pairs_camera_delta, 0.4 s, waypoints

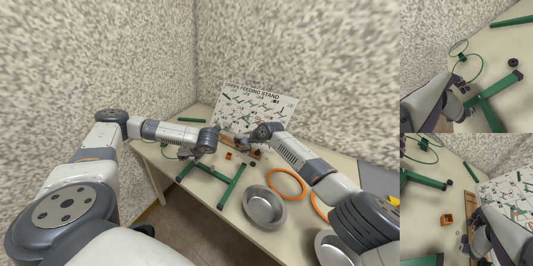R 204 90 710, 0 78 63, -44 -56 70, 12, tips 17 28 106, 17 66 108, 6 43 75, -10 40 66, -22 39 60. L -43 125 650, 4 74 67, 82 36 -45, 38, tips 15 -20 124, 24 -73 125, 7 -74 125, -10 -40 66, -22 -39 59. Base. Head 36 39. Camera 1412, 0 -78 -63

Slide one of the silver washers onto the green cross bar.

R: position x=+0 y=+37 z=+35 rotation rx=+0.2 ry=-2.9 rz=-2.4 grip=+1 thumb thumb_x=+0 thumb_y=+0 thumb_z=+1 index index_x=+0 index_y=+1 index_z=+0 middle middle_x=+0 middle_y=+0 middle_z=+0 ring ring_x=+0 ring_y=+0 ring_z=-1 little little_x=+1 little_y=+0 little_z=+0 | L: position x=+0 y=+0 z=+0 grip=-1 thumb thumb_x=+0 thumb_y=+0 thumb_z=+0 index index_x=+0 index_y=+1 index_z=+0 middle middle_x=+0 middle_y=+0 middle_z=+0 little little_x=+0 little_y=+0 little_z=+0 | base forward=+0 left=+0 turn_left=+0.0 | head pan=-0.1 tilt=+0.1
